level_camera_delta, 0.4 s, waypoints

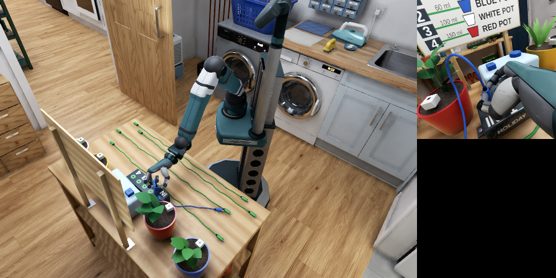R -177 939 681, 6 50 -86, -99 -9 -12, 4, tips 18 33 106, 18 58 108, 6 45 62. Base. Camera 1038, 3 69 73, 100 -4 0

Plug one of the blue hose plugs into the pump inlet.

R503517484496499498497t500501498i501497498m500500500 B500500500
